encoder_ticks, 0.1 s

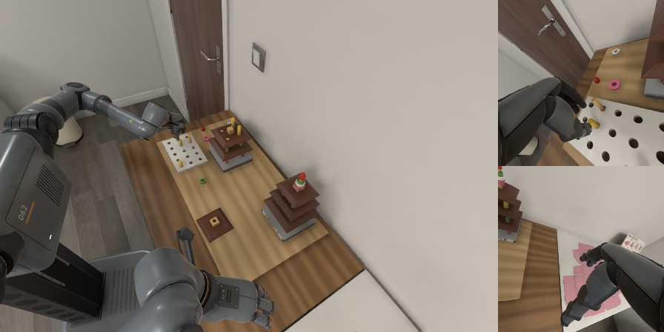R joints 62 96 -42 102 -100 76 -138, 561 -340 1095, 0 -1 -100, 96 -30 1, 96, tips 17 -13 122, 29 106 123, 6 107 125, -18 107 121. L joints 2 76 -17 132 34 -102 109, 459 410 896, 2 2 -100, -38 -92 -2, 30, tips 16 -23 124, 26 -69 125, 6 -70 125, -13 -40 66. Torso joints 604. Base. Camera 530 -440 1664, 19 61 -77, 97 -24 5
2748,3141,1571,3207,910,2917,483,96,17,-13,122,29,106,123,6,107,125,-18,107,121,2068,2913,1860,3548,2433,885,3289,30,16,-23,124,26,-69,125,6,-70,125,-13,-40,66,604,0,0,2048

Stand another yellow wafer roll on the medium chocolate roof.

2748,3142,1571,3208,911,2917,483,96,17,-13,122,29,106,124,6,107,125,-18,107,121,2073,2901,1839,3538,2420,880,3304,30,17,-23,124,25,-70,125,6,-70,125,-13,-41,66,604,0,0,2048
